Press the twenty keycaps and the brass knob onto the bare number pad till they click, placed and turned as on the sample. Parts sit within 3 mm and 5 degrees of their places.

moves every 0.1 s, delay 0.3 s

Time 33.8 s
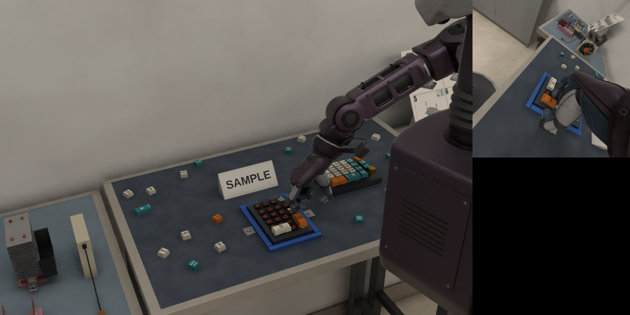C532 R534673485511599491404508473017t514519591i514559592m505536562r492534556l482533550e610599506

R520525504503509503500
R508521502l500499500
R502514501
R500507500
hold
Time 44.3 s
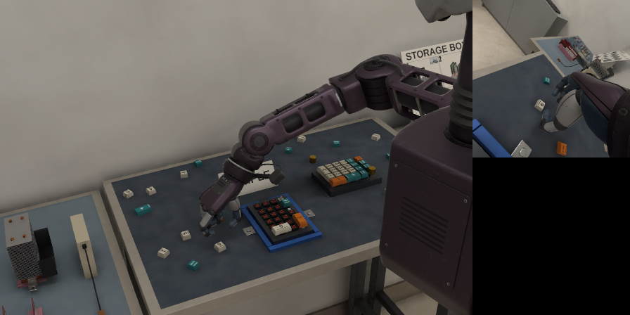C532 R484680472498600498418498443019t513517591i514562592m505536562r492534555l482533550e564613498

hold
hold
hold
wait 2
R500506499t501506500i501493500e497501498
R500511499t501505500i501498499
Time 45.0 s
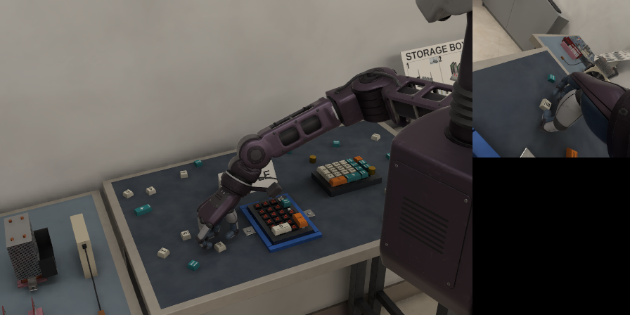C532 R483685471497600498418497443019t513517591i514562592m505536562r492534555l482533550e563618497

R500510498t501504499i501497498m500500499r500500498l500501499
Rt501507500i501495500m500500501r500500501l500500501
Rt500506500i500496501m500500501r500500501l500500501
Rt500501500i500496501
Rt500500499i500497500
Rt500498499i500497499m500500499r500500499l500500499
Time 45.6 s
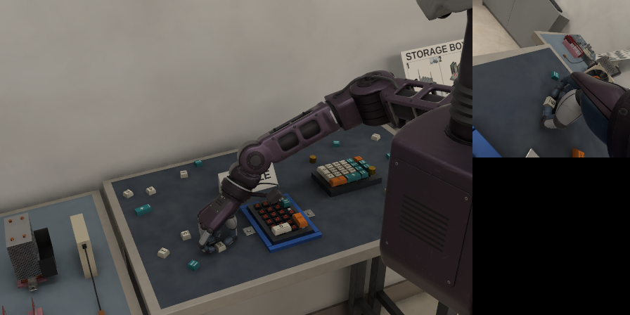C532 R483688471497600498418497443011t515523590i515556591m505536562r492534554l482533549e562619496

Ri500498498m500500498r500500498l501500498
Rt500502499i501496498m500500497r500500497
R500498499i500497499m500500497l501500498
R500497499i500498500m500500497r500500498l500500498
R500494499t500503499r500500498
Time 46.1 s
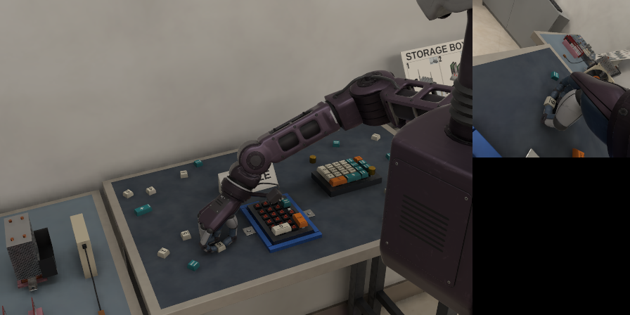C532 R483688471497600498418497443008t514524590i515552591m505536562r492534555l482533549e562619496

R501491499i500497499m500500498l500501498
R506487503500501500500r500501499
R515484509500503500500
R530481520500506500500
R544479528500508500500e547476520
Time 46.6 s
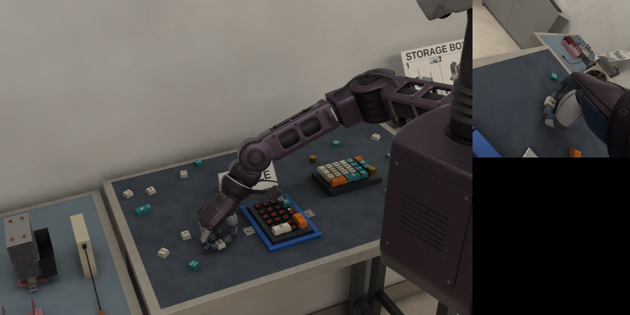C532 R483686471497600498418497443006t514525590i515552591m505536557r492534551l482533547e562618497

R554484534500510500500e555479518
R555491534500510500500e557486513
R547497530500509499500e551495507
R537501523499507499500e540499504
R522505514500504499500
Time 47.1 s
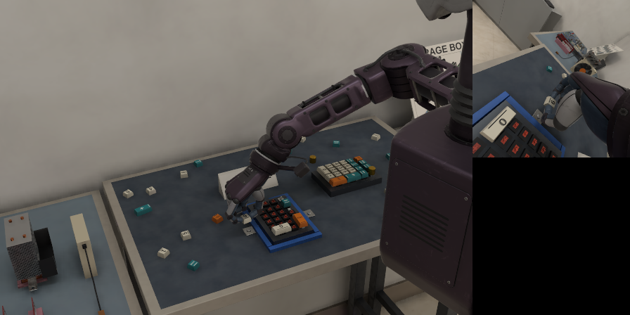C532 R499678483496600499412496453006t514525590i515551591m505536557r492534551l482534546e580608505

R511509506500502499500
R503504502
hold
R500500499
hold
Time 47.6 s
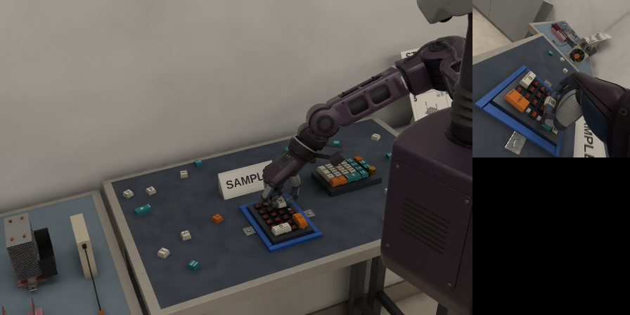C532 R516679493497600499407496462006t514525590i515551592m505536557r492534551l482534546e597607507

hold
R500502498
R501505498
R501507499
R500507499
hold
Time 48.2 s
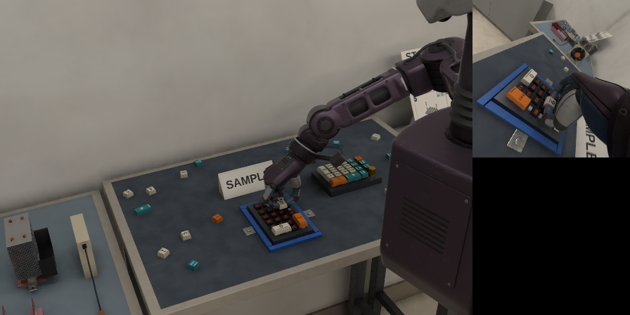C532 R516680493497600499407497462006t514525590i515551592m505536557r492534551l482534546e597608507

hold
hold
R500500499i500498499r500500499
Rt500501500i500499500r500500499
Rt500499500i500501500r500500501
R500499499t500497501i500502500r500500501
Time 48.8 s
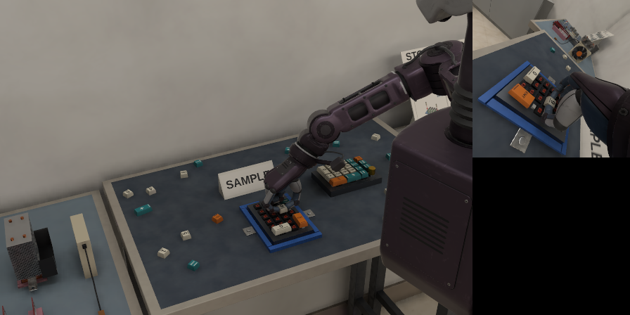C532 R516682493497600499407497462006t514525590i515551592m505536557r492534551l482534546e597609507

R500491499t500497500
R501483499t500499500
R505485502503500494500i500502500m500500501r500500501l500500501
R509493505505500488500t500501500m500500503r500500502
R509499505505500488500m500500504r500499502l500500501
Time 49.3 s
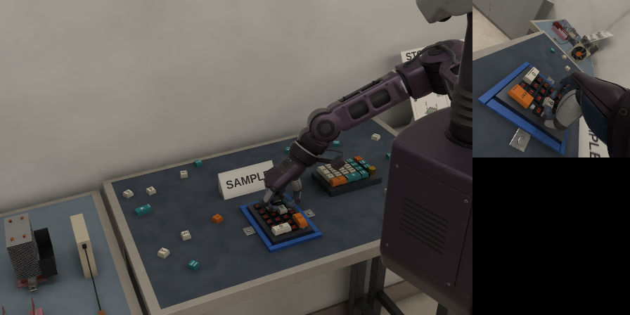C532 R516680494497600499407497462010t514522591i515554592m505536557r492534551l482534546e597609507

R506500503504500491500m500500504r500500502l500500501e493489500
Rl500500501e495491499
R501499500r499500502l500500501
Rm500500501l500499503
Rl500500501
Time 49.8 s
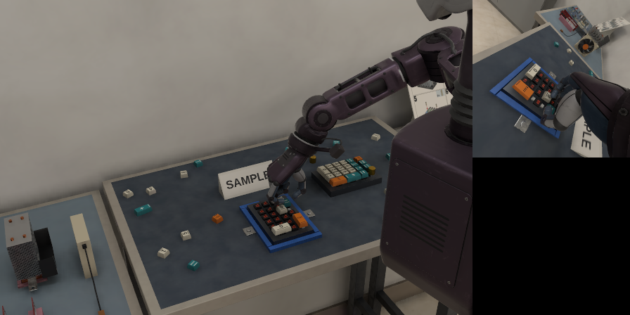C532 R520677496512599505408513463010t514523590i515555592m505536561r492534554l482534547e595603507

Rl500500501
R495500495498498504500l500500501
R487500490494494513500
R486503490493494515500
R492510495496496509500
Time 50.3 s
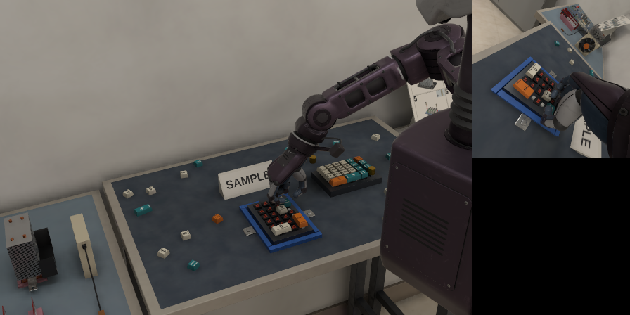C532 R520677496512599505408513462010t514523590i515555592m505536562r491534555l482533549e595601507

R497511498499499503500
hold
hold
hold
hold
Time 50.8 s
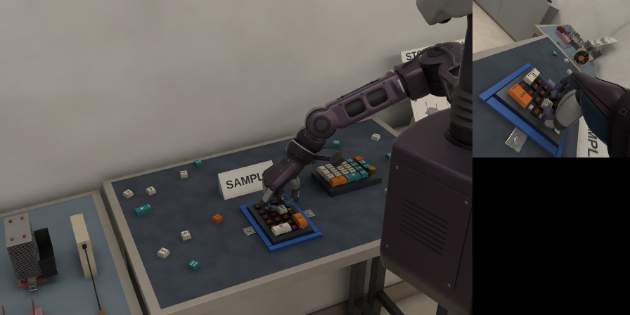C532 R516681493497600498410497456010t514523590i515555592m505536562r491534555l482533550e597610507

hold
R500500499t500505500i500495500
R500501500
Ri500495500
Rt500498500i500495500
Ri500499500
Rt501502498i501497498m500500499r500500499l501500499
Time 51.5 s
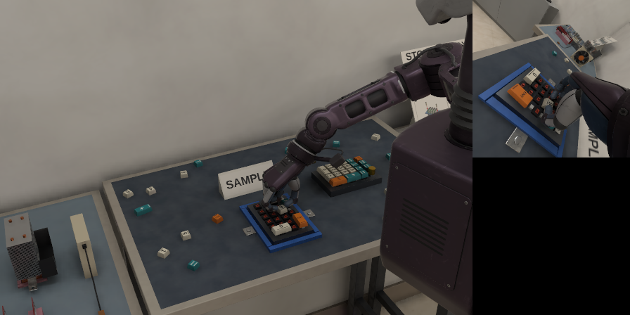C532 R516681493497600498410497456006t514525591i515552592m505536562r491534555l482533550e597610507

Rm500500497r500500497l501500498
Rt501504499i501497498
R500499499501502500500t500503499m500500497l500500498
R500499498501503500500m500500497r500500498l500500498
R500500498500504500500r500500498
